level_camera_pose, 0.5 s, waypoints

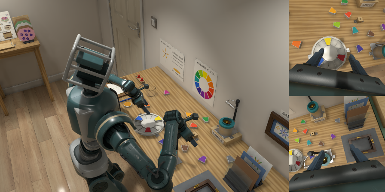R 188 974 940, 44 87 22, 44 0 -90, 80. L -21 1095 1329, 50 87 6, 11 0 -99, 80. Base. Camera 1265, -2 60 80, 100 4 0
R547744485544587522544500410080 L495774582550587506511500401080 B500500500

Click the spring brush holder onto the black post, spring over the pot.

done
